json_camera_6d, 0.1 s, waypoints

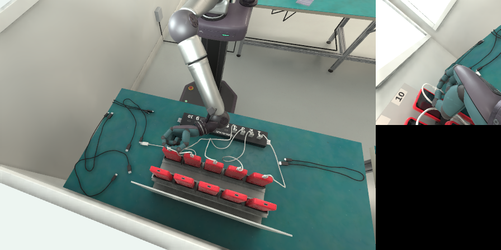R -69 93 617, -46 80 -38, -89 -39 25, 0, tips 18 37 105, 18 56 110, 7 45 63, -10 43 56, -22 41 51. Base. Camera 754, -6 -45 -89
{"arm": {"position": [-0.069, 0.093, 0.617], "rotation": [-0.058, -0.453, -0.889, -0.887, -0.386, 0.255], "gripper": 0.000, "thumb": [0.018, 0.037, 0.105], "index": [0.018, 0.056, 0.110], "middle": [0.007, 0.045, 0.063], "ring": [-0.010, 0.043, 0.056], "little": [-0.022, 0.041, 0.051]}, "base": [0.000, 0.000, 0.000]}

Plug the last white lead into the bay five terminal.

{"arm": {"position": [-0.083, 0.087, 0.620], "rotation": [-0.064, -0.452, -0.890, -0.887, -0.383, 0.259], "gripper": 0.000, "thumb": [0.020, 0.054, 0.095], "index": [0.023, 0.037, 0.095], "middle": [0.006, 0.045, 0.063], "ring": [-0.010, 0.043, 0.057], "little": [-0.022, 0.041, 0.051]}, "base": [0.001, 0.007, 0.000]}
